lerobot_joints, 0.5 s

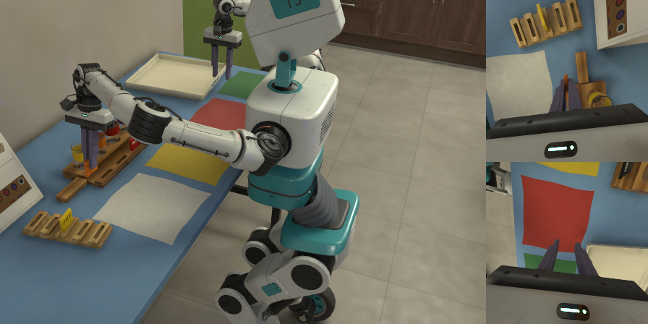R joints 144 59 -123 106 -61 98 -50, 397 -316 148, 1 0 -100, 100 1 1, 40. L joints 121 38 -117 76 107 -96 -57, 535 316 100, 0 18 -98, 100 1 0, 7. Torso joints 215. Base. Camera -295 1360 961, 28 -79 -55, -93 -36 4
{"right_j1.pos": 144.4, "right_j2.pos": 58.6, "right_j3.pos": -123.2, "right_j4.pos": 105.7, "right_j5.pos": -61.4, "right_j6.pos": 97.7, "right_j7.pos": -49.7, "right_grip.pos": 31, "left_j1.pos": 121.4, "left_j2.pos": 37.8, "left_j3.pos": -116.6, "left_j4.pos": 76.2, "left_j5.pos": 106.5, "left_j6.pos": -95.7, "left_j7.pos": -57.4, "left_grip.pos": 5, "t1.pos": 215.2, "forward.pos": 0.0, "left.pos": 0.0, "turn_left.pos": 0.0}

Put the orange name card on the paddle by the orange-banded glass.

{"right_j1.pos": 144.5, "right_j2.pos": 58.6, "right_j3.pos": -123.2, "right_j4.pos": 105.7, "right_j5.pos": -61.4, "right_j6.pos": 97.8, "right_j7.pos": -49.7, "right_grip.pos": 31, "left_j1.pos": 119.7, "left_j2.pos": 29.0, "left_j3.pos": -114.6, "left_j4.pos": 77.2, "left_j5.pos": 109.5, "left_j6.pos": -94.2, "left_j7.pos": -48.1, "left_grip.pos": 0, "t1.pos": 214.4, "forward.pos": 0.0, "left.pos": 0.0, "turn_left.pos": 0.0}
